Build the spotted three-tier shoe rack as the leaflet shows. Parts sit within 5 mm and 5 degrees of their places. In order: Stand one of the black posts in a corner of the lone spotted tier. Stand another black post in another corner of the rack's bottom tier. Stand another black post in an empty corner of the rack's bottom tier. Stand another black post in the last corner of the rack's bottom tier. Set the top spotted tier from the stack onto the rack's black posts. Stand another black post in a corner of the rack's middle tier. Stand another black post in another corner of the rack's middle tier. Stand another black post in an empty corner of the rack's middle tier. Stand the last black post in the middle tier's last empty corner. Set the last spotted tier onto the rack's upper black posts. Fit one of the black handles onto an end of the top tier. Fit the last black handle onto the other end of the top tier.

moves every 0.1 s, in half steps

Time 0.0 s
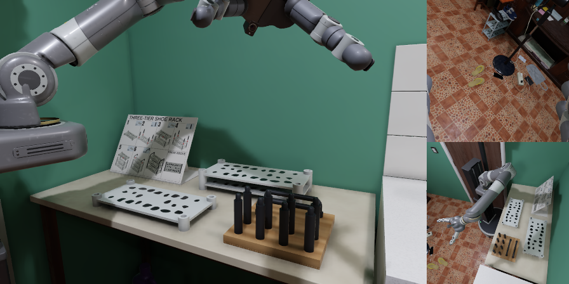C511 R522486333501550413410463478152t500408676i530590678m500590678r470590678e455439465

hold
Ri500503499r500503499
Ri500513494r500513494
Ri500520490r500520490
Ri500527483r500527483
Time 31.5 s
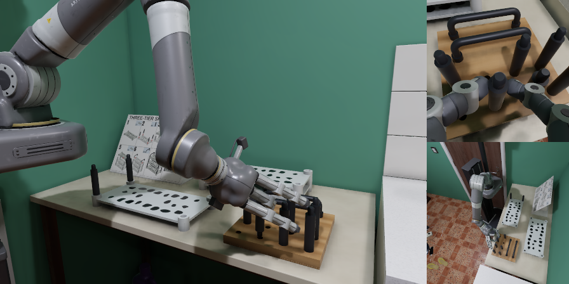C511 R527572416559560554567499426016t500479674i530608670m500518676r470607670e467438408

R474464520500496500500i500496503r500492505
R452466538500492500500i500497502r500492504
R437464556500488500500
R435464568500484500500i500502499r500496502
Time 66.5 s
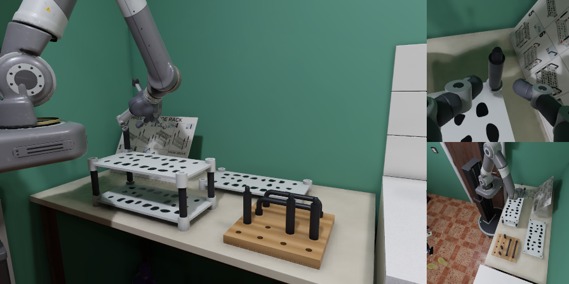C511 R428537512445560558572498569035t500470676i530621660m500529678r470621661e425409446

R577508434497522501500
R577516432498524499500i500502498r500503497
R579520435498526499500r500503497e526508486
R578522437497528501500r500503497
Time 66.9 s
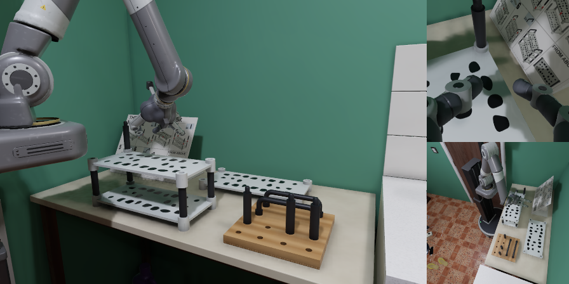C511 R445541497458561567584499554035t500470676i530625657m500529678r470619662e430410440

R578524437497530501500r500503497
R581524435498532499500r500507494
R579524435498534499500
R576524436497536501500r500507493
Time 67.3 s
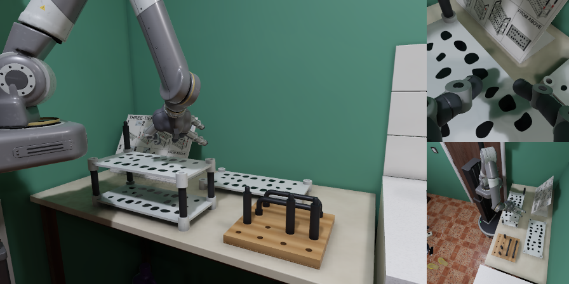C511 R463546482476561575595501530035t500470676i530624657m500529678r470623658e438414436

R575524438496536501500r500503497
R578522437496536499500r500502498
R576520436498536499500r500503498
R574518435498536499500r500504496
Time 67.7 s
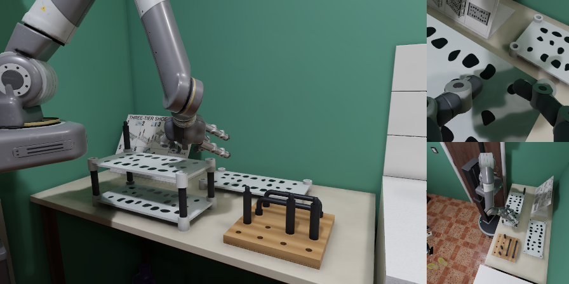C511 R481551468496563578600502503035t500470676i530624657m500529678r470623658e445417431

R576518436498536499500r500502498
R575518433498536499500
R575516433498536499500
R575516433498534499500
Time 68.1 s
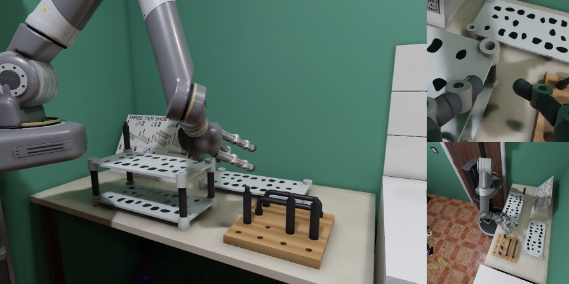C511 R498555453517563575597502476035t500470676i530624657m500529678r470625657e451421426

R575516433498534499500
R574516431498534499500e525522494
R574518431498532499500
R573518433498530499500
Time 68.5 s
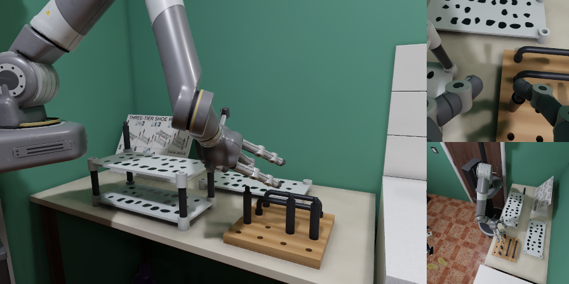C511 R515559437535564568588502453035t500470676i530624657m500529678r470625657e458427424

R573520433498530499500
R573520433499528497500
R574522435499526497500
R573524439498526499500
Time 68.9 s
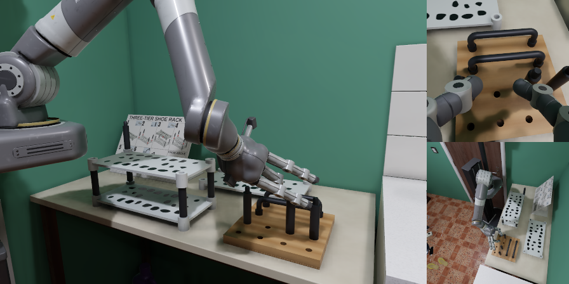C511 R532564421548564560577501436035t500470676i530624657m500529678r470625657e465434420

R565526449498522499500
R548522468499514497500
R528514487499508497500
R513506498
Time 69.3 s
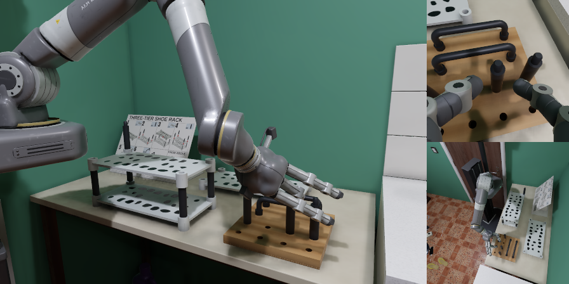C511 R541568415554564555571501429035t500470676i530624657m500529678r470625657e470441419

R503502503498502499500
R499500502
hold
R501502503
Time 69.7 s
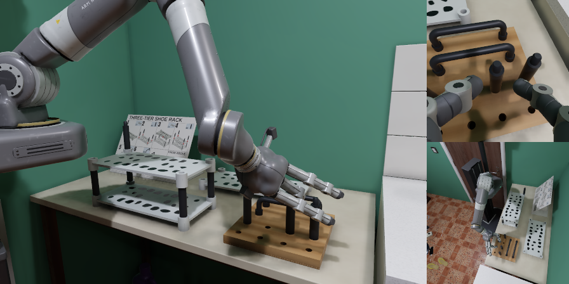C511 R542568415554564554570500429035t500470676i530624657m500529678r470625657e470441419

R506512508
R513522517500502500500
R521532525
R525536526t500506500m500495500
